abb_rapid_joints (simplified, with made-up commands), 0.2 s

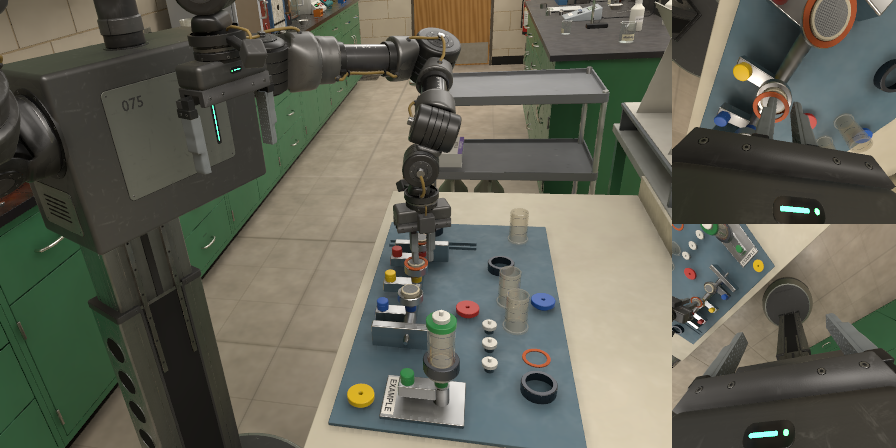R joints 136 9 -85 124 -69 43 -145, 315 -33 496, 0 0 -100, 0 -100 0, 110. L joints 80 64 -108 127 -70 -20 105, 344 387 116, 0 0 -100, 71 71 0, 21. Torso joints 842. Camera 873 -485 738, -58 67 -46, 78 62 -9
T_ROB_R: MoveAbsJ [135.7,8.6,-85.4,123.7,-69.4,42.8,-144.9], v10, fine, tool0;
T_ROB_R: g_MoveTo 110.0;
T_ROB_L: MoveAbsJ [79.5,64.3,-108.3,127.1,-69.8,-20.1,104.8], v10, fine, tool0;
T_ROB_L: g_MoveTo 20.8;
Set_torso [842.1];

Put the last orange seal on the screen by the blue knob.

T_ROB_L: MoveAbsJ [79.4,65.0,-108.3,127.2,-69.7,-20.1,104.2], v30, fine, tool0;
